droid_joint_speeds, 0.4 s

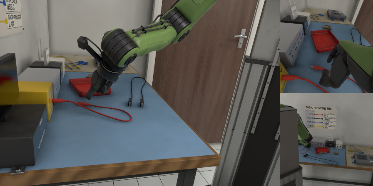R joints -1 37 82 -107 160, 310 -543 39, 16 -41 -90, -93 -36 0, 13, tips 17 27 106, 17 66 108, 6 44 74, -10 40 66. Torso joints 776. Base. Camera 789 -174 268, -87 -37 -33, -42 90 10

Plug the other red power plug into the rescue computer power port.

[0.08, -0.01, -0.41, 0.41, -0.36, 0.86, 0.000, 0.000, 0.000, 0.000, 0.000, 0.000, 0.000, 0.000, 0.000, 0.000, 0.000, 0.000, 0.000, 0.000, 0.000, 0.000]
